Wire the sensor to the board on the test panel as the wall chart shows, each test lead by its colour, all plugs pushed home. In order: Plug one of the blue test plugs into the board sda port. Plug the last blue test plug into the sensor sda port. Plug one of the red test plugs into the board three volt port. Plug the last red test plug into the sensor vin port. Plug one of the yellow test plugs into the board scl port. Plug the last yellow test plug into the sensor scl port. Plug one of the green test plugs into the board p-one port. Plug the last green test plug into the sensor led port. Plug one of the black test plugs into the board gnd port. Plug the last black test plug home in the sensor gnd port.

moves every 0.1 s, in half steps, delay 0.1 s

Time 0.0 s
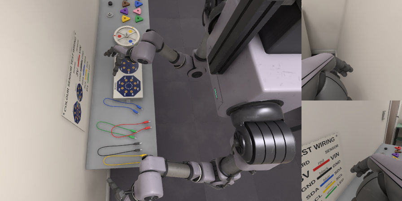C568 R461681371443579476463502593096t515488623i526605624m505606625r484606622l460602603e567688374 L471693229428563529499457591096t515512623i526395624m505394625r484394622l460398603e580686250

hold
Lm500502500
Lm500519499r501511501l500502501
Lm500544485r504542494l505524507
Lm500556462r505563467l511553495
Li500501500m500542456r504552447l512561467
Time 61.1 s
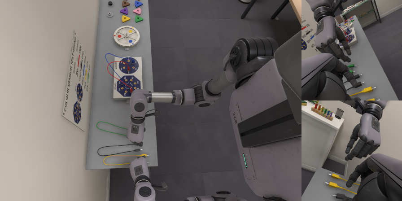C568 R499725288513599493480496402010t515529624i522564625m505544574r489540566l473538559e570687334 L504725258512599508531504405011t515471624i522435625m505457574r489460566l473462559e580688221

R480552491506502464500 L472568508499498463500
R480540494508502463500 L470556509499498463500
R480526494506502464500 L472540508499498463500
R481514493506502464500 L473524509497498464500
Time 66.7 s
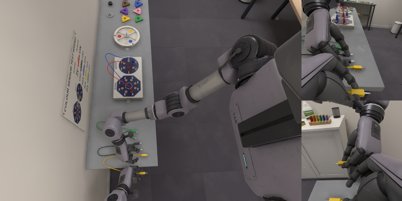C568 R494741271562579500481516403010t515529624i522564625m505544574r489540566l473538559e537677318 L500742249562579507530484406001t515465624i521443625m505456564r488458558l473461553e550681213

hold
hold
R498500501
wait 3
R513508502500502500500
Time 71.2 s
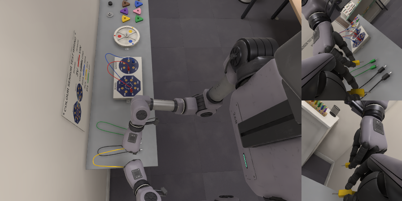C568 R490714277483598490483487402001t515535624i521557625m505545563r488543556l472540551e574688323 L491714255467594509521516404001t515465624i521443625m505455564r488457557l472460552e585688217

R486504508496496540500t502510497i499491497 L494504509500502542500
R487504510497498542500t502511497i499489496m500500499 L494504509502502541500t502492498i500507498
R485502509495498543500t502513496i499487495 L491504508502504541500t502491497i499509497r500500499
R486504508494496541500t503514495i499486494l500500499 L492504507501504539500t502489497i499511496m500500499l500500499
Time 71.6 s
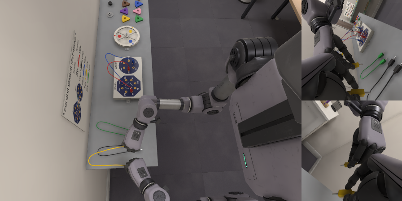C568 R486714279456589487491481402000t515536624i521557626m505545564r488543556l472540551e582688326 L488714257441580510514523404001t515465624i521443625m505455564r488457557l472460552e595687221

R485504509496496540500t503515494i499484493 L494504509500502535500t502488496i499512495
R486506508496496540500 L494504506499500526500t502490497i499511496
R486504508497498537500t503511497i499490496r500500499 L495502503499500514500t502495499i500506498
R489504505496498528500t503512496i499488495 L497502499500500507500
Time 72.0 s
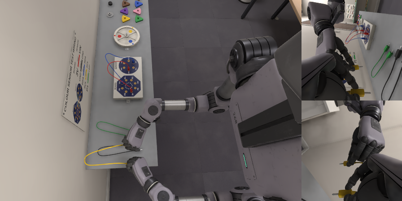C568 R482714280433572482500476403000t514536624i521556625m505545563r488543556l472540551e589687327 L486714258424564512506526404000t515464624i521443625m505456563r488457556l472460551e600686225

R492502502497500518500t503511497i499490496 Lm500500501r500500501l500500501
R497502502499500510500t503507498i500494498
Rm500500501r500500501l500500501
hold
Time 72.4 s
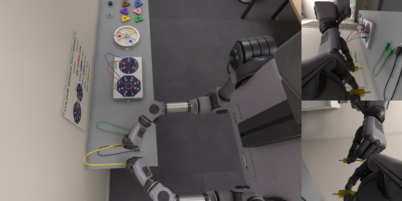C568 R480714281424561480504474403000t515536624i521557625m505545563r488543555l472540551e591687326 L486714258422561512505526403001t515465624i521443625m505456564r488457557l472460552e601686225

Rt502507498
hold
hold
hold
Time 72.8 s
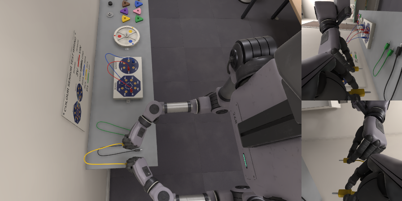C568 R480714281423561480504475403001t515535624i521557625m505545564r488543556l472540551e591687326 L486714258422561512505526403001t515465624i521443625m505455564r488457557l472460552e601686225

hold
hold
hold
B500497499
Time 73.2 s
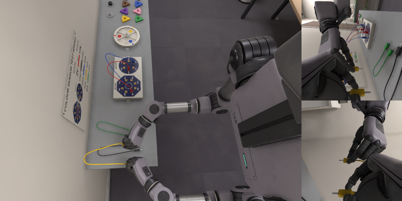C568 R480714281423561480504475403001t515535624i521557625m505545564r488543556l472540551e591687326 L486714258422561512505526403001t515465624i521443625m505455564r488457557l472460552e601686225

B500491498
B499481495
B499471493
B498461490
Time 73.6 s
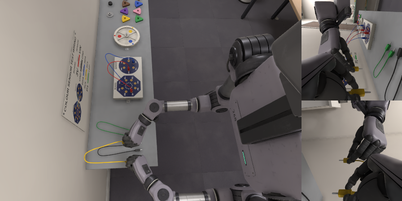C568 R480714285423561481504474403001t515535624i521557626m505545564r488543556l472540551e591687330 L486714262422561512505525403001t515465624i521443625m505455564r488457557l472460552e600686229

L500500504 B498453488
B498446485
B498440484
B497434482
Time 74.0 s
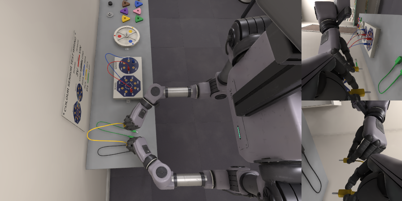C568 R481714307423561483501475403001t515535624i521557625m505545564r488543556l472540551e593687348 L485714284423561515501526403001t515465624i521443625m505455564r488457557l472460552e599686247

Lt501493498i500505498 B496431482
B496427481
B496426481
B497427481
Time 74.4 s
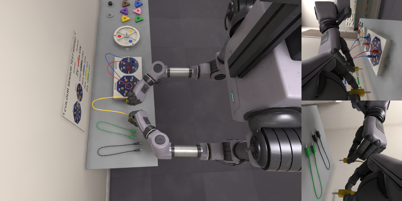C568 R483714341422561487496474403001t515535624i521557626m505545564r488543556l472540551e597687376 L486714318423561519496526403001t515465624i521443625m505455564r488457557l472460552e597686275

B497431482
Rt500507498i499492497m500500501r500500501 B497434482
B497440484
B497444485
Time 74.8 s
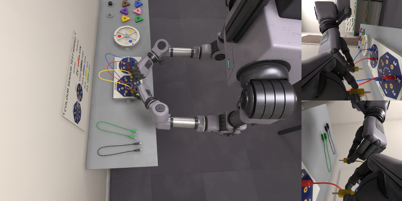C568 R486714376421561492490475404001t515535624i521557625m505545564r488543556l472540551e603687405 L489714353425561523491526404001t515464624i521442625m505455564r488457557l472460552e598686304

B498452487
B498461490
B499471492
B499480495
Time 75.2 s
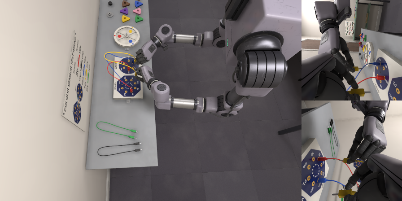C568 R491714401421561495487475404000t514535624i521557625m505545564r488543557l472540551e608687425 L492714378425561526488526404001t515464624i521442625m505455564r488457557l472460552e599686324

Rt503507498 B500490497
hold
hold
hold
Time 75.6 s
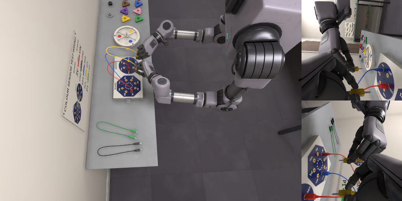C568 R492714407421561495486475404001t515535624i521557625m505545564r488543557l472540551e609687430 L493714384426561527487526404001t515464624i521442625m505455564r488457557l472460552e599686329

hold
hold
hold
hold
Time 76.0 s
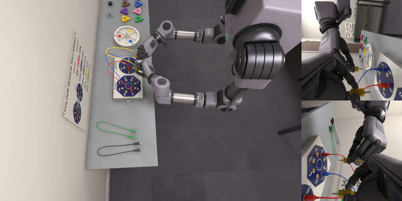C568 R492714407421561495486475404001t515535624i521557625m505545564r488543557l472540551e609687430 L493714383426561527487526404001t515464624i521442625m505455564r488457557l472460552e599686329

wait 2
R494514501 L488510500
R488532503 L475522501
R478556506 L452540501
R475572508 L436556502
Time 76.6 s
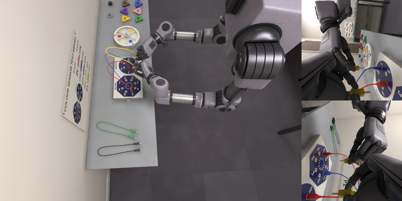C568 R490717407421561495486475404001t515535624i521557625m505545564r488543557l472540551e608687430 L491716383426561527487526404001t515464624i521442625m505455564r488457557l472460552e597687329

R476572507 L433562501
R484564505t502510497i499491496m500500499r500500499 L440562501t501492497i499508497r500500499
R494548501t502512497i499489496 L461556501t501490497i499510497m500500499l500500499
R498530501t502510497i499491496m500500498l500500499 L481544500t501489496i499512496
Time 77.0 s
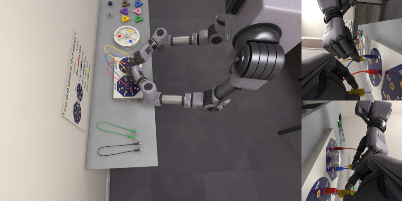C568 R486731409421561495486474404001t515535624i521557625m505545564r488543557l472540551e601688430 L477728384426561527486526404000t515464624i521442625m505455564r488457557l472460552e582688330

R501516502t502508498i499493498m500500499 L496532500t502488496i499513495
R501506502i499492497 L500518500t502493498i499508497
R500502500502500499500l500500501 L500508500t503495499i500506498
Rt502507498m500500501
